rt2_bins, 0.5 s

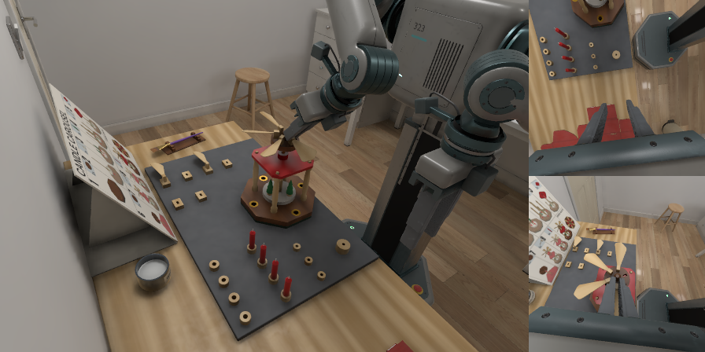R 544 -6 242, 2 -63 -78, -100 -1 -2, 8. L 519 332 224, 1 0 -100, -100 -1 -1, 45. Base. Camera 953 495 622, -44 -65 -62, -85 52 6

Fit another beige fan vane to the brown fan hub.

0 128 128 131 128 128 128 255 128 128 128 128 128 128 166 128 128 128
